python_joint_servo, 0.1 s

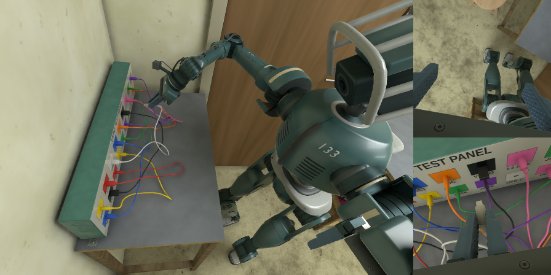R joints 85 84 -81 124 59 -71 59, 473 -394 196, 61 -16 -77, -26 -97 0, 11. L joints 158 52 -118 98 -47 112 -135, 340 280 445, 0 0 -100, 0 -100 0, 110. Torso joints 413. Base. Camera 560 211 740, -33 -55 -76, -93 34 15
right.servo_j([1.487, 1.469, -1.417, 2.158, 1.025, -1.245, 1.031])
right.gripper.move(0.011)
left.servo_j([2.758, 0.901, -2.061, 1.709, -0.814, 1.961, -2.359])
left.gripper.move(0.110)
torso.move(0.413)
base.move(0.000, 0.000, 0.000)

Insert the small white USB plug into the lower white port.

right.servo_j([1.438, 1.467, -1.435, 2.011, 1.020, -1.131, 0.930])
right.gripper.move(0.000)
